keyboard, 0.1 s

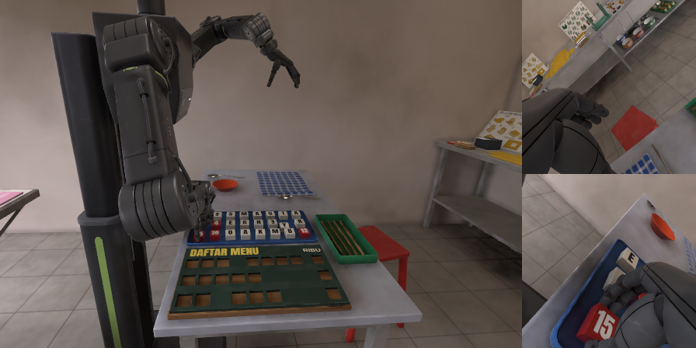R -180 459 753, 0 100 -1, -10 1 100, 34, tips 13 14 105, 20 60 106, 5 61 105, -8 33 55, -18 32 50. L 78 12 1013, 0 100 0, -99 0 -11, 81, tips 13 10 103, 18 -89 104, 3 -90 105, -11 -90 102, -24 -88 86. Base. Camera 482, 1 32 95, 100 -3 0

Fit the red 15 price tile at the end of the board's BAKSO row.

R> d2 r11 x17 thumb 0 6 -2 index -1 -2 -1 middle 0 -2 -1 ring 0 -1 -2 little 1 -1 -1
